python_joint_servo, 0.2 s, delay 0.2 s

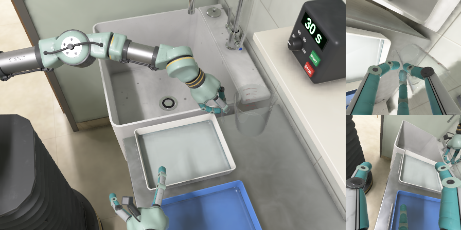R joints 56 54 -33 98 -93 97 -159, 500 -210 459, 10 84 -54, 98 -16 -8, 142, tips 0 -82 147, 71 41 147, -71 41 147. L joints 103 -2 -126 31 -73 55 64, 797 24 429, 56 -20 -80, 58 79 21, 8, tips 0 8 146, 15 -9 147, -10 -6 146. Torso joints 291. Camera 480 -511 1255, 16 54 -82, 97 -26 1
right.servo_j([0.981, 0.940, -0.570, 1.711, -1.629, 1.684, -2.781])
right.gripper.move(0.142)
right.move_thumb(0.000, -0.082, 0.147)
right.move_index(0.071, 0.041, 0.147)
right.move_middle(-0.071, 0.041, 0.147)
left.servo_j([1.802, -0.040, -2.199, 0.538, -1.266, 0.967, 1.124])
left.gripper.move(0.008)
left.move_thumb(0.000, 0.008, 0.146)
left.move_index(0.015, -0.009, 0.147)
left.move_middle(-0.010, -0.006, 0.146)
torso.move(0.291)

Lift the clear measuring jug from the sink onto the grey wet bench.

right.servo_j([0.980, 0.940, -0.570, 1.711, -1.628, 1.684, -2.782])
left.servo_j([1.788, -0.028, -2.207, 0.580, -1.281, 0.915, 1.175])
left.gripper.move(0.000)
left.move_thumb(0.002, -0.001, 0.141)
left.move_index(-0.006, 0.003, 0.134)
left.move_middle(0.001, -0.005, 0.141)
